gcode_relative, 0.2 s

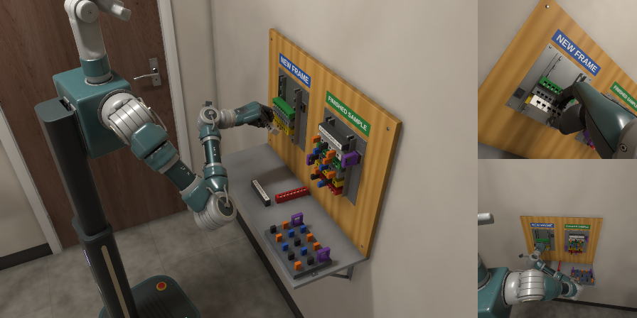R 533 -168 1151, 67 -17 -72, 69 -23 69, 16, tips 15 32 125, 24 62 126, 6 63 125, -10 42 56, -22 42 51. Base. Camera -281 -1131 1974, 46 64 -62, 80 -60 -3

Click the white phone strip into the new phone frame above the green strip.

G91 G1 X5.6 Y-1.3 Z25.2 A-2.5 B-7.5 C0.5 S0.7
